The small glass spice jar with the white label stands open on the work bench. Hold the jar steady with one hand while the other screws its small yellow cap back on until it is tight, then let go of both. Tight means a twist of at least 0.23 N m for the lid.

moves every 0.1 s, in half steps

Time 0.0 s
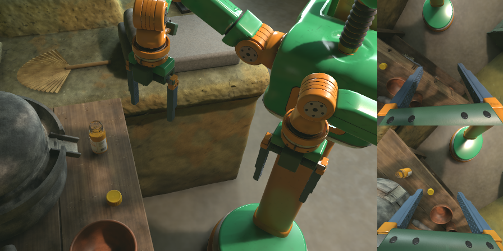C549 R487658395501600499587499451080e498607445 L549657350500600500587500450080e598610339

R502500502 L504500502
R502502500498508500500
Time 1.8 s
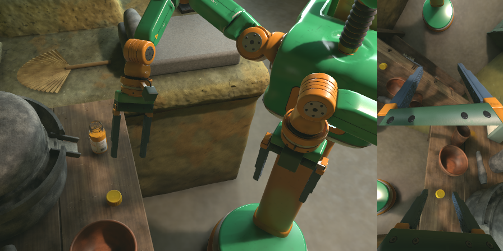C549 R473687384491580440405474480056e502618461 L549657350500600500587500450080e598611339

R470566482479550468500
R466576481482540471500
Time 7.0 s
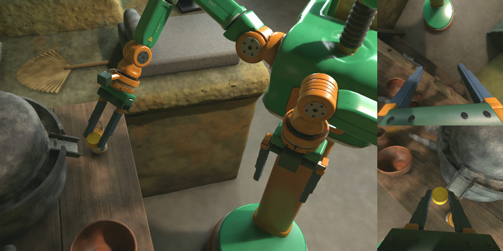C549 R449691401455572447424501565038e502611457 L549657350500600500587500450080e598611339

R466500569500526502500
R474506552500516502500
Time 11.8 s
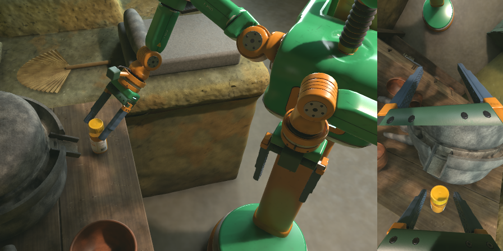C549 R446702416440562449435500576062e504622465 L549657350500600500587500450080e598611339

R496538496475510534497
R496534496476510530500
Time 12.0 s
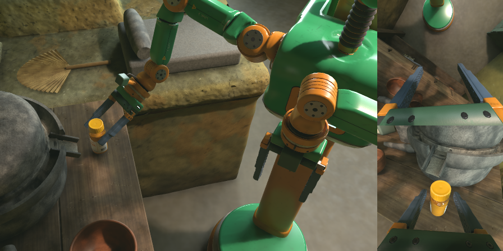C549 R446706415431548446438500578059e500629462 L549657350500600500587500450080e598611339

R496526498482508526500
R498516500488506519500
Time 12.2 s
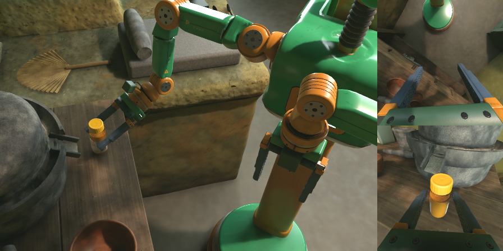C549 R445709415426537444440500580059e496637456 L549657350500600500587500450080e598611339

R500508500491504513497
R502504502
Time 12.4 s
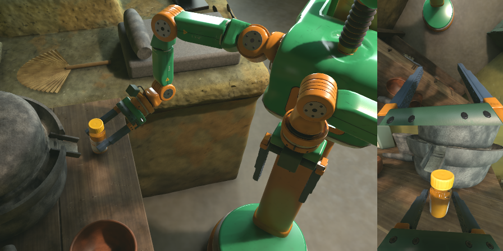C549 R445710415423531444441500581056e494641453 L549657350500600500587500450080e598611339

R504500502500502502476
R502498500500500500500
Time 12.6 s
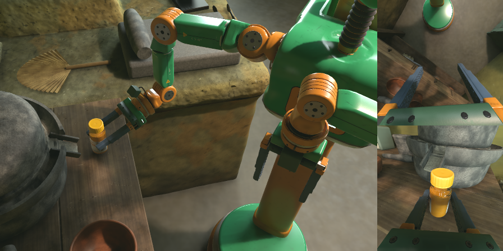C549 R445711415423530444441500581042e494641452 L549657350500600500587500450080e598611339

hold
R502498500500500500500
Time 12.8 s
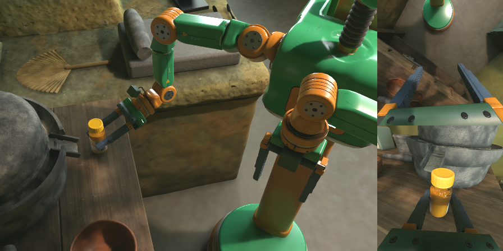C549 R445711415423531444441500581042e494641452 L549657350500600500587500450080e598611339

hold
hold
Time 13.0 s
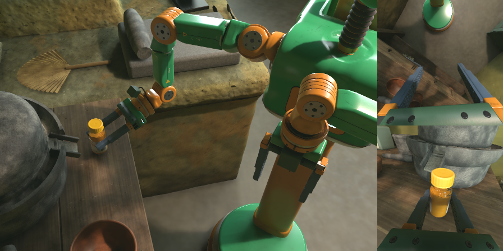C549 R445711415423531444441500581042e494641452 L549657350500600500587500450080e598611339

R502490502
R504480502
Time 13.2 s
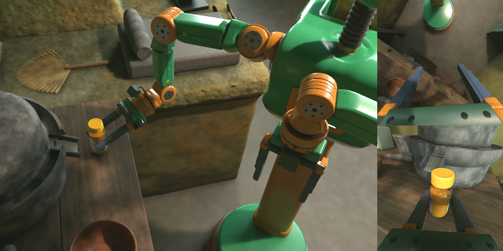C549 R445710415423531444441500581042e495641453 L549657350500600500587500450080e598611339

R504468500
R504460502
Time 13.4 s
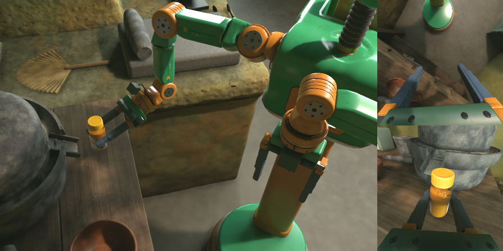C549 R445707415423531444441500581042e495638455 L549657350500600500587500450080e598611339

R504464500
R504476500
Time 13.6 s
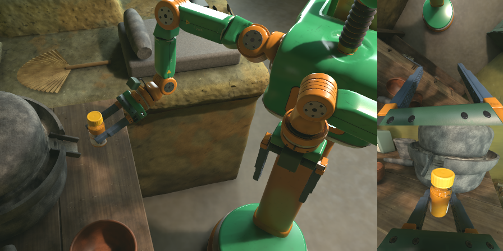C549 R446703415423531444441500581042e497634458 L549657350500600500587500450080e598611339

R502488500
hold
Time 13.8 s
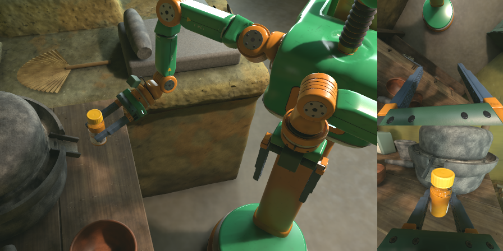C549 R446702415423531444441500581042e497634459 L549657350500600500587500450080e598611339

hold
R502498502
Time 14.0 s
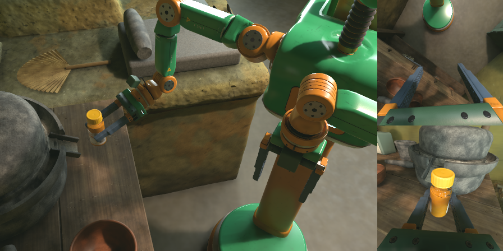C549 R445702415423531444441500581042e497634459 L549657350500600500587500450080e598611339

R504498502 L504500502500498500500
R514498495500496500500 L502502504500486500500
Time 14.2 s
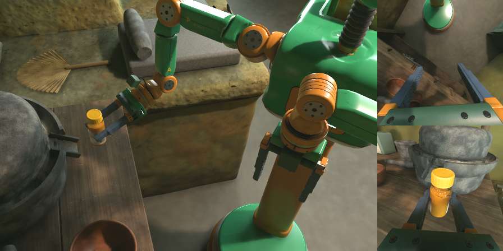C549 R446702414423531444441500581042e497634459 L549657351500600500588500452080e598611339

R527498486500490500500 L501506506500472500500
R550498472500480500500 L499512508500448502500
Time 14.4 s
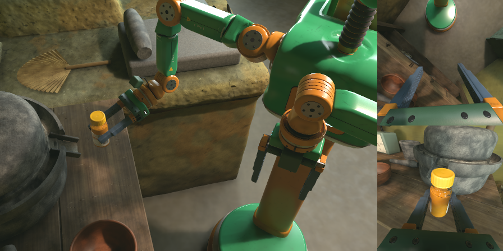C549 R449702412426531440437500578042e497633459 L548658351500600500593500464080e597610340

R569500460500472500500 L497516512500426502496
R578500453500468502500 L495516514500412500500
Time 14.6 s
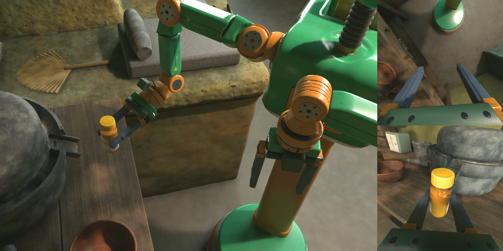C549 R457702408433531433429500571042e498633459 L548660352500600500600500494076e597610340

R582500451500466500500 L493518517500408500500
R584500451500466500500 L493518517500406502500
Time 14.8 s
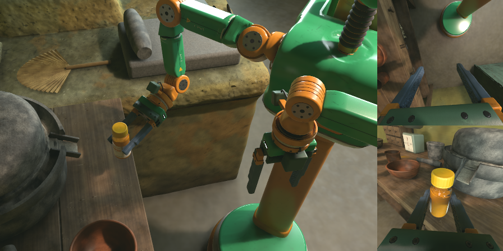C549 R466702403441531425421500562042e497633459 L547662354500600500596500529076e596610341

R586500452500466500500 L495518514500406502496
R588498452498464500500 L495520514500406500500e491492511
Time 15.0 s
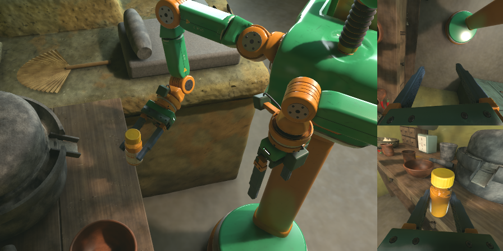C549 R475702398451531419414500552042e497634458 L546664356500600500580500560072e596609341

R588500452500464500500 L493520515500406500500e491490513
R586500452500464500500 L493518515500406502500e491490513
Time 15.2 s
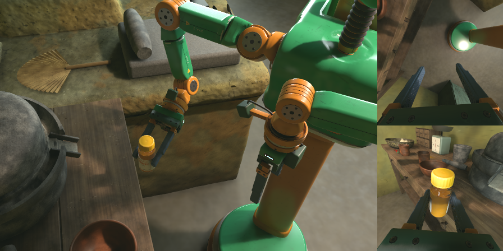C549 R484702393461531413409500541042e497635457 L545667357501600500554500584072e594608343

R586500452500464500500 L493518517500406502496e491490513
R588500452500464500500 L495518516500406502500
